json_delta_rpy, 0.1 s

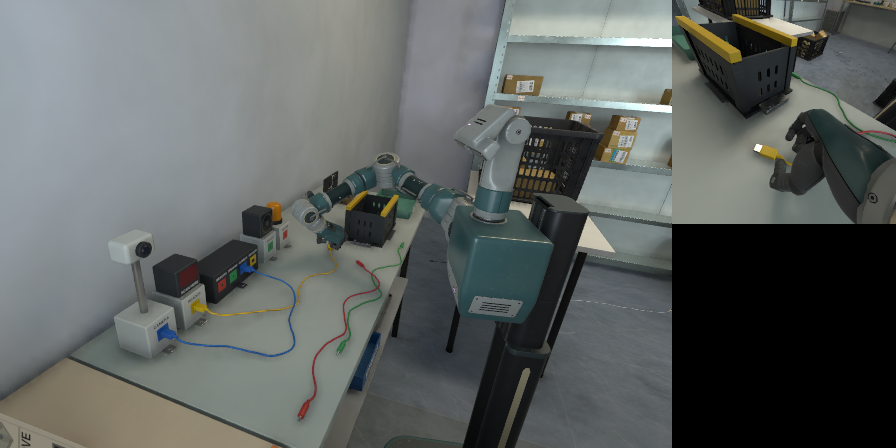R 455 -387 34, 12 -47 -87, -98 -22 -2, 19, tips 17 23 106, 17 71 108, 7 44 74, -10 40 66, -22 39 59. Base. Camera 326 812 630, 9 -92 -39, -99 -12 5

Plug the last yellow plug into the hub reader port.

{"arm": {"position": {"x": 0.4, "y": -2.1, "z": -3.2}, "rotation": {"roll": 0.3, "pitch": 0.1, "yaw": -0.4}}}
